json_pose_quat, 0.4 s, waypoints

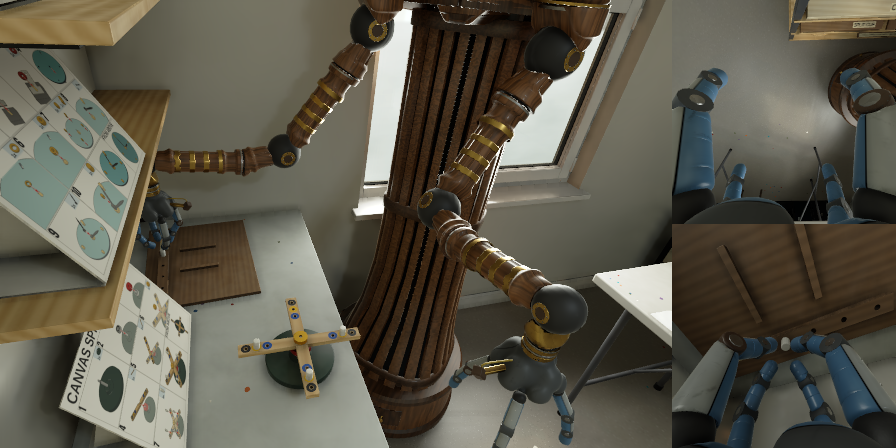R 587 -680 84, 0 0 -100, 95 -30 0, 34, tips 0 -27 179, 27 0 179, 0 27 179, -27 0 179. L 603 406 138, 0 0 -100, 0 -100 0, 195, tips 0 110 179, 110 0 179, 0 -110 179, -110 0 179. Base. Camera 1212 302 869, -74 -40 -55, -51 85 7
{"right": {"position": [0.587, -0.680, 0.084], "rotation": [0.001, -0.807, -0.590, 0.001], "gripper": 0.034, "thumb": [0.000, -0.027, 0.179], "index": [0.027, 0.000, 0.179], "middle": [0.000, 0.027, 0.179], "ring": [-0.027, 0.000, 0.179]}, "left": {"position": [0.603, 0.406, 0.138], "rotation": [0.001, -1.000, 0.000, 0.001], "gripper": 0.195, "thumb": [0.000, 0.110, 0.179], "index": [0.110, 0.000, 0.179], "middle": [0.000, -0.110, 0.179], "ring": [-0.110, 0.000, 0.179]}, "base": [0.000, 0.000, 0.000]}

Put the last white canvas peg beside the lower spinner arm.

{"right": {"position": [0.589, -0.680, 0.048], "thumb": [0.000, -0.026, 0.179], "index": [0.026, 0.000, 0.179], "ring": [-0.026, 0.000, 0.179]}}
